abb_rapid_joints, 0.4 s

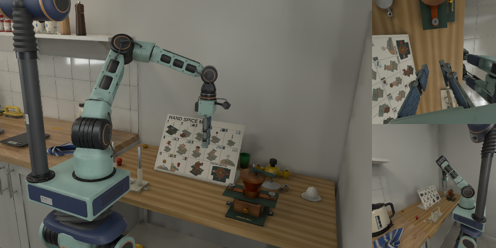R joints -16 41 -76 102 42 72 9, 402 -280 256, 0 -1 -100, -99 -17 1, 32. Torso joints 440. Base. Camera -758 -688 706, 88 38 -29, 41 -91 3
MoveAbsJ [-16.4,41.2,-76.3,102.1,41.9,71.6,8.9], vmax, fine, tool0;
g_MoveTo 32.3;
Set_torso [439.8];
Set_base [0.0,0.0,0.0];

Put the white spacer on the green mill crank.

MoveAbsJ [-36.8,39.8,-79.6,111.6,42.0,67.5,17.0], vmax, fine, tool0;
g_MoveTo 37.3;
Set_base [0.0,-0.1,0.0];
